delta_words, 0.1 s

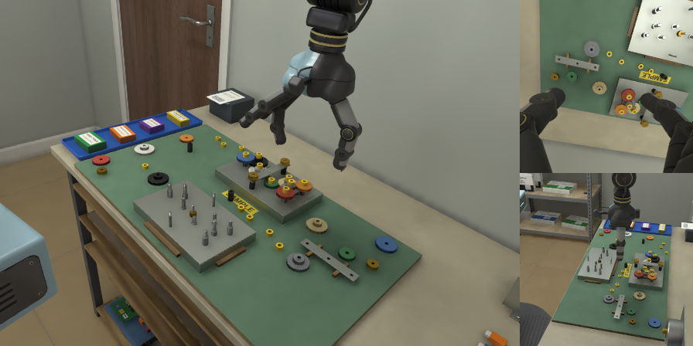R 123 336 638, 0 100 -1, -81 0 58, 103, tips 0 -69 176, 30 125 157, 0 58 178, -30 125 157. Camera 596, 5 54 84, 99 -10 0

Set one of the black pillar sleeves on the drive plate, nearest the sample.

R left 11 down 13 away 12 tipaway 0 close 18t500509500i500500500m500489498r500500500
